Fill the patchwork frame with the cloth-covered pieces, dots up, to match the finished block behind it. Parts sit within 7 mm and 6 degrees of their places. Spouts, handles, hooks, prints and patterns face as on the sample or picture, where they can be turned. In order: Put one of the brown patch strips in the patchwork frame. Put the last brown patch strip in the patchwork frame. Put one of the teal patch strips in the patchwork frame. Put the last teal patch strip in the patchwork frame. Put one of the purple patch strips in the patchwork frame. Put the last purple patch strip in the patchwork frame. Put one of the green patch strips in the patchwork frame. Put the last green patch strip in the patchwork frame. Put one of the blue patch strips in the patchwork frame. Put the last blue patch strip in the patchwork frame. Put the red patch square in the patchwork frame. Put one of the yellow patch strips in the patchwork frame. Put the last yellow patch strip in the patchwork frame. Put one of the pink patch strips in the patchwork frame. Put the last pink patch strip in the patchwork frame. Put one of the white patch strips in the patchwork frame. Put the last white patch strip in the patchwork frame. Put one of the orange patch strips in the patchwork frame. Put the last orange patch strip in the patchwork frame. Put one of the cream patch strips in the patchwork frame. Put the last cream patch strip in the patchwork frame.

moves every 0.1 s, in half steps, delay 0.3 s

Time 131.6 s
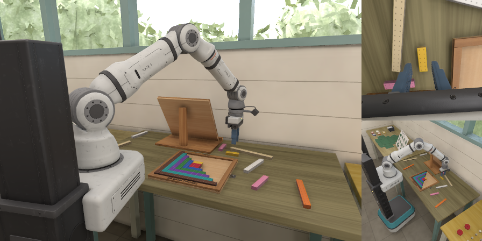C514 R563593518499600500455500410034e503480473

R501542498
R501548498
R501546498
R500538500
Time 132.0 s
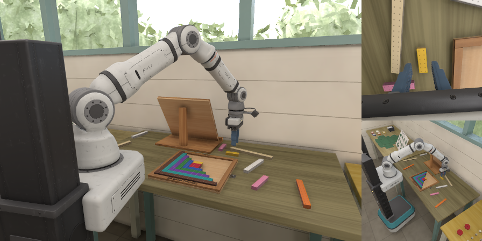C514 R563596518499600500455499411034e504481473

R500522500
R498512499
hold
hold
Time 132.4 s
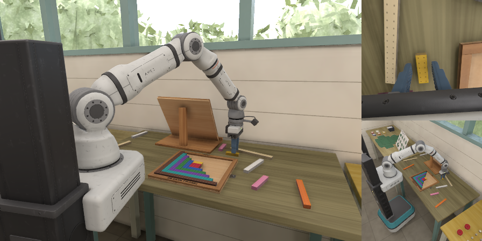C514 R563605518499600500455499411034e507487475

R502500501500500500466
hold
R500500500
hold
